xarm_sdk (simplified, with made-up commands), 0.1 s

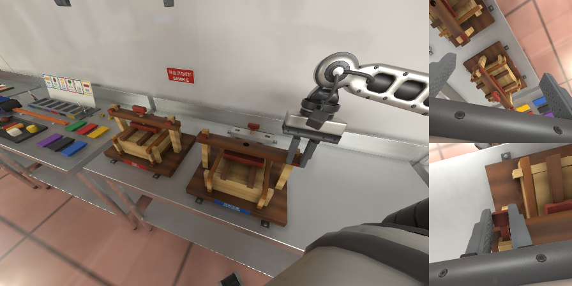R 256 -335 199, -18 18 -97, 71 71 0, 21. L 401 -37 504, 0 0 -100, 0 100 0, 110. Base. Head -25 42. Camera 115 -34 489, 67 -32 -67, -42 -91 0
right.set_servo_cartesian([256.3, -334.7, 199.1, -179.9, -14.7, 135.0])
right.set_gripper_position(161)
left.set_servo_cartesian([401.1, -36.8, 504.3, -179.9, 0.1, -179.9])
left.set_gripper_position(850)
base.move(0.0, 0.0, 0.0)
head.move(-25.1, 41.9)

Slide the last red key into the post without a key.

right.set_servo_cartesian([265.7, -344.0, 198.0, -179.9, -14.1, 134.8])
right.set_gripper_position(0)
left.set_servo_cartesian([402.2, -37.9, 503.7, -180.0, 0.0, -179.9])
base.move(0.1, -0.1, 0.0)
